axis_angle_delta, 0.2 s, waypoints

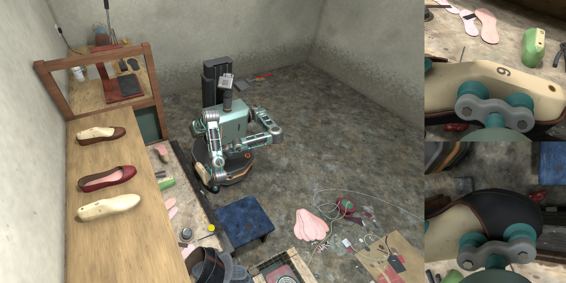R 487 -316 525, -37 -5 -93, 92 14 -37, 0. L 370 -312 540, 17 -90 -40, -98 -18 -1, 0. Camera 1228 -645 1720, -65 29 -71, 41 91 -1

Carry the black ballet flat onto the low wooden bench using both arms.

right position: -2.3 -4.7 -1.4; rotation: -0.25 0.92 -0.31 1.6
left position: -2.4 -4.4 -1.4; rotation: -0.02 0.00 -1.00 1.0
